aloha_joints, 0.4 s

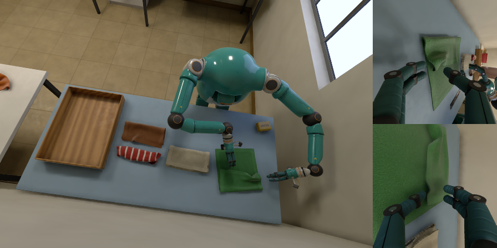R joints 99 35 -81 113 26 -74 98, 535 83 72, 71 33 -63, 65 6 76, 34, tips 0 -26 146, 12 25 147, -12 25 147. L joints 66 77 -46 67 -43 69 -97, 588 342 70, 22 -75 -63, -5 -65 76, 34, tips 0 26 146, 12 -25 147, -12 -25 147. Torso joints 413. Base. Camera 757 -272 1117, -38 4 -92, -13 99 10
[1.146, 1.338, -0.807, 1.169, -0.753, 1.200, -1.689, 0.27, 0.000, 0.026, 0.146, 0.012, -0.025, 0.147, -0.012, -0.025, 0.147, 1.721, 0.613, -1.419, 1.971, 0.453, -1.295, 1.713, 0.27, 0.000, -0.026, 0.146, 0.012, 0.025, 0.147, -0.012, 0.025, 0.147, 0.413, 0.000, 0.000, 0.000]

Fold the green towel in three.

[1.149, 1.351, -0.801, 1.175, -0.748, 1.212, -1.682, 0.27, 0.000, 0.026, 0.146, 0.012, -0.025, 0.147, -0.012, -0.025, 0.147, 1.733, 0.617, -1.407, 1.987, 0.472, -1.312, 1.710, 0.27, 0.000, -0.026, 0.146, 0.012, 0.025, 0.146, -0.012, 0.025, 0.147, 0.413, 0.000, 0.000, 0.000]
